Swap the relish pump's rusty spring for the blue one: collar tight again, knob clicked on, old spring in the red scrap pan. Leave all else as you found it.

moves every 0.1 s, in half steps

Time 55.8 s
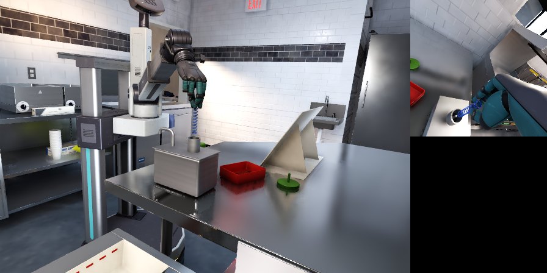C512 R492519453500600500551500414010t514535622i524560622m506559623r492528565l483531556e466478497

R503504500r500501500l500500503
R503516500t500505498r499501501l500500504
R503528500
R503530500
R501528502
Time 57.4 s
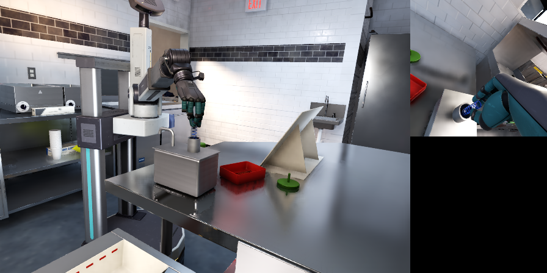C512 R492534453500600500551500414011t515534622i524560622m507560623r492529567l483531560e465491498

Rt499499500
Ri500502500m500501499
Rt500499499
Rt500497499i500503500m500503500l500500501
Rt500493500i500507500m500507500r500500503l500500504
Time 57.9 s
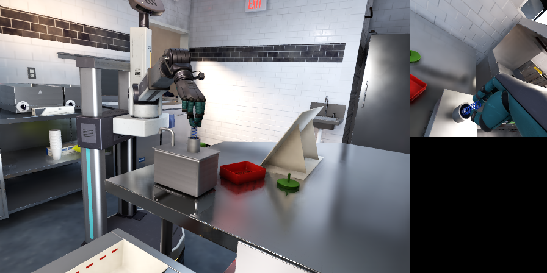C512 R492534453500600500551500414014t514533621i524562623m506561622r492529567l482531559e465491498

Rt501490500i500509500m500510500r500500505
Rt501489501i500511500m500511501r500500506l501499506
Rt501489501i500511500m500511501r500500505l500500506
Rt500489500i500511500m500511500r500500504l500501504
Ri500508500m500508500r499501503l500501503
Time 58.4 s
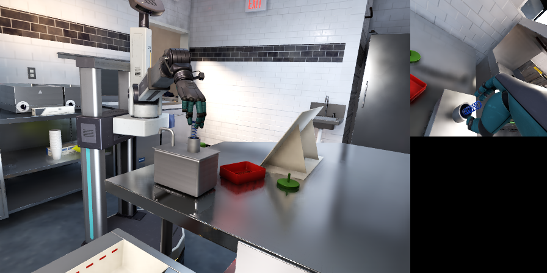C512 R492534453500600500551500414043t515518622i524577623m507576623r492529574l482530566e465491498

Rl500501502
Rt500498500m500502500r500501502l500501502
Rr500501502l500501502
Rr500501501l500501502
R501484502l500501502
R501458502
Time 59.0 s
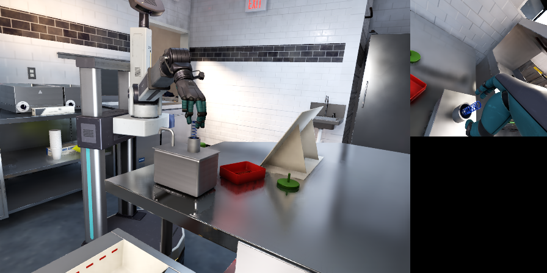C512 R492534453500600500551500414056t515512622i524583623m507583623r491531578l482532569e465489498

R505442516500494500500
R509444541500486500500
R513482566500476500500
R515536589500466500500
R518568602502460499500
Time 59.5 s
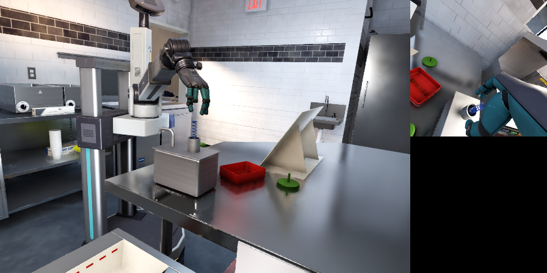C512 R494527467500600499565499424056t515512622i524583623m507583623r491532578l482533570e463485508

R517574605503460500500
R517576601503462500500
R517576591502466499500
R511568564502474499500
R507556532
